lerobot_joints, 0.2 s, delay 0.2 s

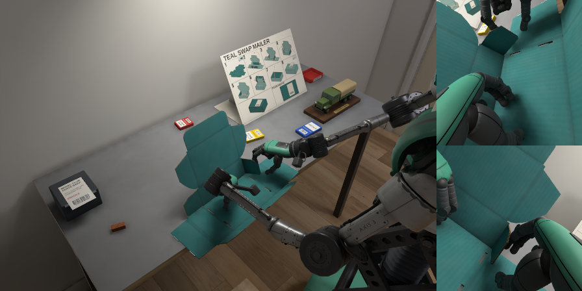R joints 32 23 -68 97 -16 -58 80, 488 21 46, 32 16 -93, 94 3 33, 37, tips 15 21 124, 24 72 125, 6 73 125, -10 40 66, -22 39 60. L joints 26 26 -19 74 63 -72 -64, 507 196 17, 1 0 -100, -37 93 0, 45, tips 15 -17 124, 24 -78 125, 6 -76 125, -10 -40 66, -21 -39 59. Torso joints 343. Base. Camera 85 839 919, 44 -61 -65, -81 -59 0
{"right_j1.pos": 31.5, "right_j2.pos": 23.3, "right_j3.pos": -68.0, "right_j4.pos": 96.8, "right_j5.pos": -16.4, "right_j6.pos": -58.4, "right_j7.pos": 80.1, "right_grip.pos": 38, "right_thumb_x.pos": 14.9, "right_thumb_y.pos": 20.9, "right_thumb_z.pos": 124.3, "right_index_x.pos": 23.5, "right_index_y.pos": 72.4, "right_index_z.pos": 125.2, "right_middle_x.pos": 6.2, "right_middle_y.pos": 72.5, "right_middle_z.pos": 125.0, "right_ring_x.pos": -9.5, "right_ring_y.pos": 40.4, "right_ring_z.pos": 65.7, "right_little_x.pos": -21.5, "right_little_y.pos": 38.9, "right_little_z.pos": 59.6, "left_j1.pos": 26.1, "left_j2.pos": 25.7, "left_j3.pos": -19.5, "left_j4.pos": 73.9, "left_j5.pos": 63.0, "left_j6.pos": -71.7, "left_j7.pos": -63.6, "left_grip.pos": 46, "left_thumb_x.pos": 15.0, "left_thumb_y.pos": -17.5, "left_thumb_z.pos": 123.9, "left_index_x.pos": 24.0, "left_index_y.pos": -77.8, "left_index_z.pos": 125.0, "left_middle_x.pos": 5.9, "left_middle_y.pos": -76.3, "left_middle_z.pos": 125.0, "left_ring_x.pos": -9.6, "left_ring_y.pos": -40.2, "left_ring_z.pos": 66.4, "left_little_x.pos": -21.4, "left_little_y.pos": -39.2, "left_little_z.pos": 59.3, "t1.pos": 342.6, "forward.pos": 0.0, "left.pos": 0.0, "turn_left.pos": 0.0}

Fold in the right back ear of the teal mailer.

{"right_j1.pos": 32.8, "right_j2.pos": 12.7, "right_j3.pos": -69.8, "right_j4.pos": 85.3, "right_j5.pos": -26.1, "right_j6.pos": -58.9, "right_j7.pos": 82.7, "right_grip.pos": 38, "right_thumb_x.pos": 14.8, "right_thumb_y.pos": 20.9, "right_thumb_z.pos": 124.7, "right_index_x.pos": 23.8, "right_index_y.pos": 72.0, "right_index_z.pos": 125.2, "right_middle_x.pos": 6.2, "right_middle_y.pos": 71.7, "right_middle_z.pos": 124.2, "right_ring_x.pos": -9.6, "right_ring_y.pos": 40.5, "right_ring_z.pos": 65.8, "right_little_x.pos": -21.0, "right_little_y.pos": 38.9, "right_little_z.pos": 59.0, "left_j1.pos": 25.8, "left_j2.pos": 25.2, "left_j3.pos": -19.6, "left_j4.pos": 72.0, "left_j5.pos": 63.1, "left_j6.pos": -70.7, "left_j7.pos": -65.1, "left_grip.pos": 55, "left_thumb_x.pos": 15.9, "left_thumb_y.pos": -14.0, "left_thumb_z.pos": 125.0, "left_index_x.pos": 24.2, "left_index_y.pos": -83.3, "left_index_z.pos": 125.7, "left_middle_x.pos": 6.8, "left_middle_y.pos": -78.3, "left_middle_z.pos": 125.1, "left_ring_x.pos": -9.6, "left_ring_y.pos": -40.2, "left_ring_z.pos": 66.5, "left_little_x.pos": -21.3, "left_little_y.pos": -39.2, "left_little_z.pos": 59.3, "t1.pos": 342.0, "forward.pos": -0.1, "left.pos": 0.0, "turn_left.pos": 0.0}
